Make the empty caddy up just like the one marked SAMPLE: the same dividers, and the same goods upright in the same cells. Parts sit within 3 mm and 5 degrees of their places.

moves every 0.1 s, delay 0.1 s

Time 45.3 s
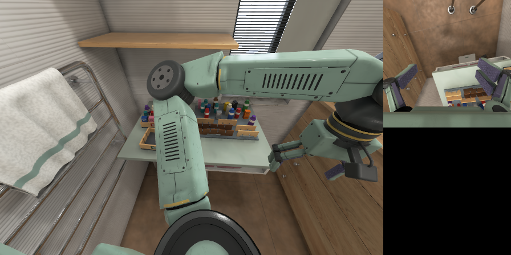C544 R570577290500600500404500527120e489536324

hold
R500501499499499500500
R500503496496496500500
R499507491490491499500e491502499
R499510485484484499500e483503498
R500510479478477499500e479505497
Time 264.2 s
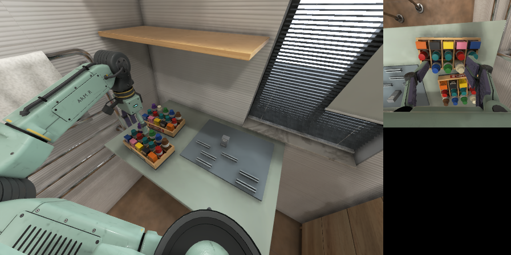C544 R442589345500600501420500560089e419553260

R486485479e502483475
R491492486e503487483
R496498493e502494491
Re501498497
hold
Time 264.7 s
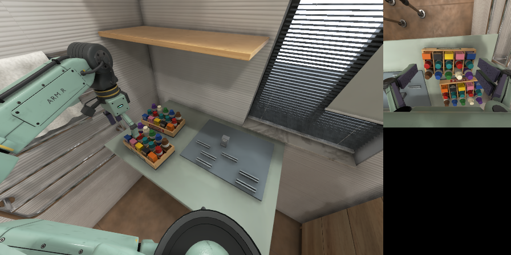C544 R438585338500600500420500560120e420547252

hold
hold
hold
hold
hold
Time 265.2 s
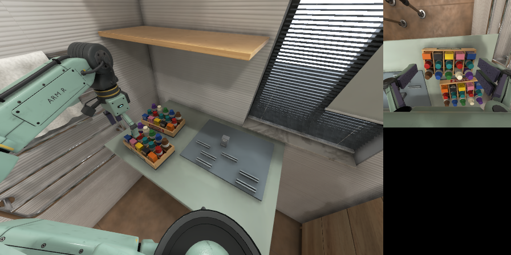C544 R438585338500600500420500560120e420547252

hold
hold
hold
hold
hold
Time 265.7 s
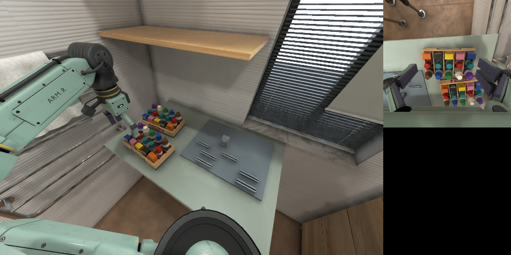C544 R438585338500600500420500560120e420547252

done
